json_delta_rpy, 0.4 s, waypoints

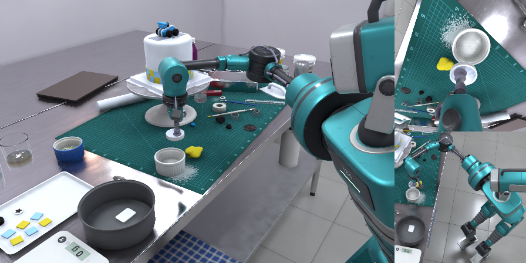R 393 -412 105, -1 -1 -100, 99 17 -1, 0. Camera 460 470 597, -12 -87 -48, -99 15 -2

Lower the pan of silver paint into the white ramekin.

{"arm": {"position": {"x": 22.2, "y": 29.1, "z": -22.1}, "rotation": {"roll": 0.4, "pitch": -0.3, "yaw": 0.0}}}
